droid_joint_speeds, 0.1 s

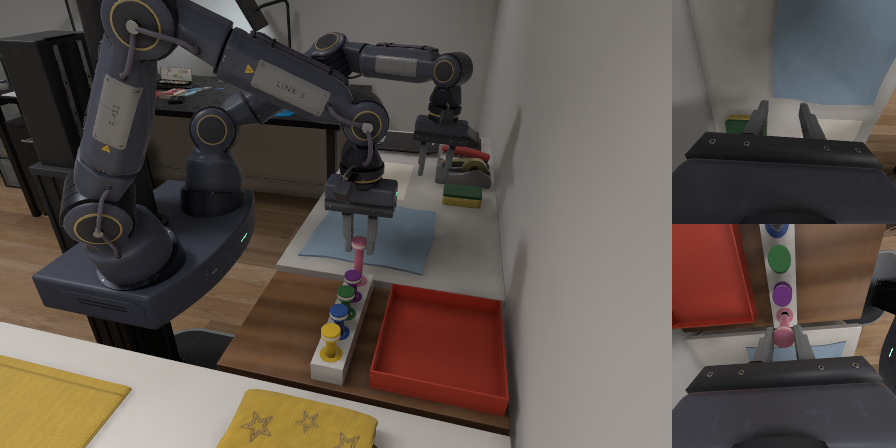R joints -32 36 -20 88 -9 64 109, 494 -108 112, 0 0 -100, -100 0 0, 27. L joints 20 54 52 58 -54 93 -67, 592 222 119, -6 -7 -100, -100 0 6, 44. Torso joints 431. Base. Camera 623 -733 529, -23 83 -51, 97 26 -1

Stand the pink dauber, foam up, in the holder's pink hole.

[0.01, 0.03, 0.00, 0.03, 0.00, -0.06, 0.00, 1.00, 0.00, 0.00, 0.00, 0.00, 0.00, 0.00, 0.00, 0.60, 0.000, 0.000, 0.000, 0.00]
